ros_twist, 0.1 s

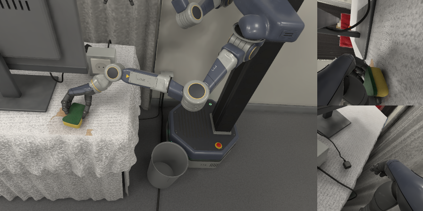R 590 -46 1086, 0 0 -100, 100 0 0, 96, tips 15 -12 123, 21 106 124, 4 106 125, -13 107 122, -28 104 102. L 727 401 852, 26 57 -78, -94 32 -8, 45, tips 14 -11 125, 21 -71 125, 4 -71 126, -13 -67 122, -28 -67 109. Camera 479 971 1617, -8 -63 -77, -100 2 10

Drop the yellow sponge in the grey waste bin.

right_twist: {linear: {x: 0.000, y: 0.001, z: 0.000}, angular: {x: 0.00, y: 0.00, z: 0.00}}
right_gripper: {position: 0.096}
right_thumb: {thumb_x: 0.000, thumb_y: 0.000, thumb_z: 0.000}
right_index: {index_x: 0.000, index_y: 0.000, index_z: 0.000}
right_middle: {middle_x: 0.000, middle_y: 0.000, middle_z: 0.000}
right_ring: {ring_x: 0.000, ring_y: 0.000, ring_z: 0.000}
right_little: {little_x: 0.000, little_y: 0.000, little_z: 0.000}
left_twist: {linear: {x: 0.067, y: -0.019, z: -0.006}, angular: {x: -0.01, y: -0.01, z: -0.18}}
left_gripper: {position: 0.029}
left_thumb: {thumb_x: 0.000, thumb_y: 0.000, thumb_z: 0.000}
left_index: {index_x: 0.000, index_y: 0.000, index_z: 0.000}
left_middle: {middle_x: 0.000, middle_y: 0.000, middle_z: 0.000}
left_ring: {ring_x: 0.000, ring_y: 0.000, ring_z: 0.000}
left_little: {little_x: 0.000, little_y: 0.000, little_z: 0.000}
